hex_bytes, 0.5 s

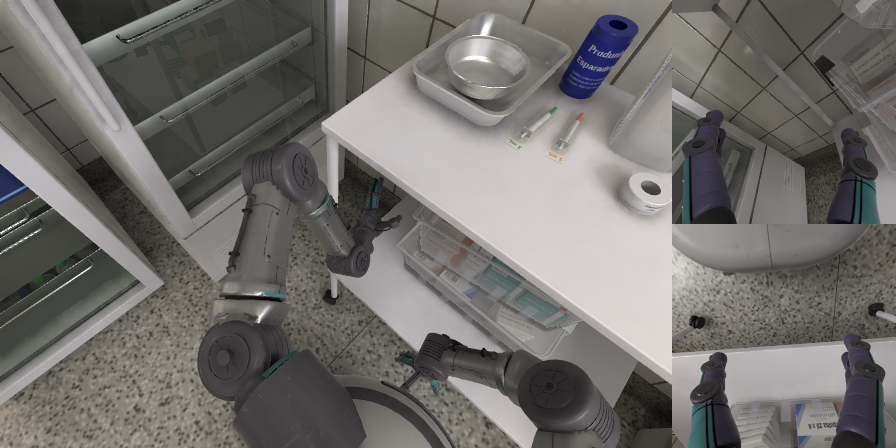R 175 830 132, 0 100 0, -71 0 70, 83, tips 0 -50 96, 8 49 97, -8 49 97. L 109 624 437, 51 13 85, 50 76 -42, 83, tips 0 50 96, 8 -49 97, -8 -49 97. Camera 1278, 0 85 52, 100 0 0

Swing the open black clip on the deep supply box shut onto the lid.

8008008008008008000008008008008008008008008008007E17F77367D17D7801000800800800800800800800800800
